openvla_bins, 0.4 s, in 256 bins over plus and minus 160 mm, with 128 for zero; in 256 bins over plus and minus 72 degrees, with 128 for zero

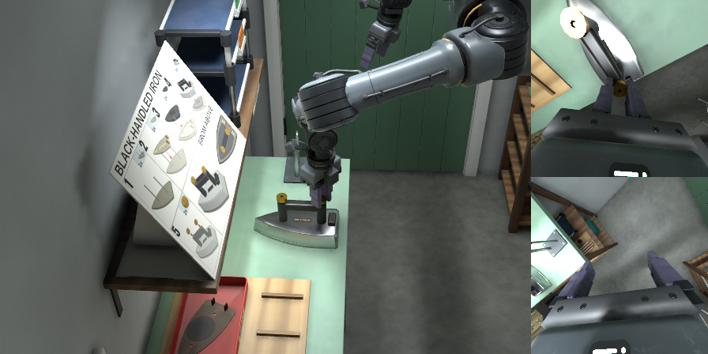R 315 -349 2122, -21 71 67, 55 -47 69, 94. L 140 54 1825, 6 75 66, 74 -48 47, 25. Base. Camera 2178, -6 -75 -66

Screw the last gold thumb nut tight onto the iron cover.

128 128 128 128 128 128 255 126 128 128 128 129 129 0 128 128 128
